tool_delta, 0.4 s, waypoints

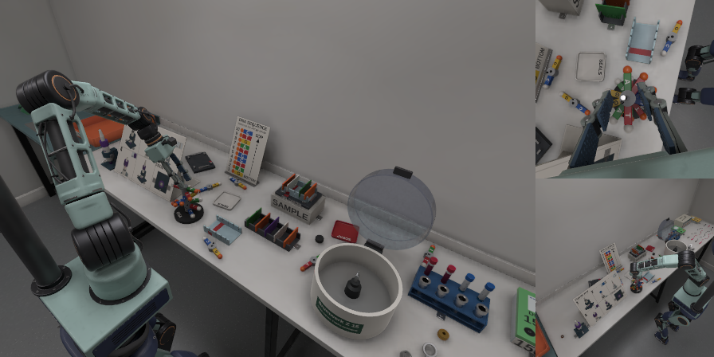R -320 686 933, 45 89 -7, -15 -1 -99, 47. Base. Camera 1687, 1 58 81, 100 -2 0

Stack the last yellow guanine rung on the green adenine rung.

R559505466496495506500 B500500500
